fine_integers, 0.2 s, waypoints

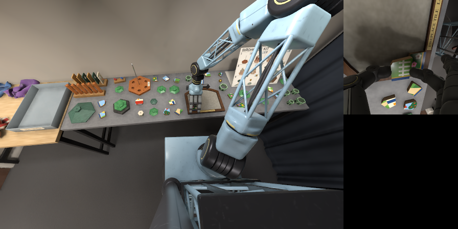R 499 23 43, -23 2 -97, -97 -3 23, 37, tips 0 -32 158, 30 100 174, 0 29 160, -30 101 173. Base. Head -2 63. Camera 3 201 803, 45 -1 -89, -3 -100 0
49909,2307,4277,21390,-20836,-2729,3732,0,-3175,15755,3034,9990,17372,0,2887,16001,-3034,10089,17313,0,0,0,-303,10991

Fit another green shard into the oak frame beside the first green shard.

49804,2149,3736,21228,-21047,-2720,2337,0,-3023,15687,3034,10021,17350,0,2388,15748,-3034,10095,17307,6,0,14,-280,10992
